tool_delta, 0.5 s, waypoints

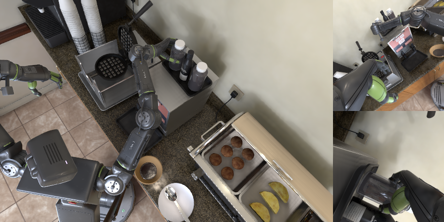R 135 788 696, 95 26 -20, 21 0 98, 56, tips 15 6 124, 22 78 125, 4 77 125, -12 77 122, -28 86 110. L -414 762 452, 2 100 -2, -83 0 -55, 66, tips 15 -6 124, 24 -87 125, 6 -88 125, -10 -40 66, -22 -39 59. Camera 1285, 8 90 44, 100 -9 0

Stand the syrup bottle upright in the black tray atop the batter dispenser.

R514499503500500500485t500541493i499476495m500486497r501493499l500500500 L500502500500500500499t500500500i501499500m500500500r500501499l500500500
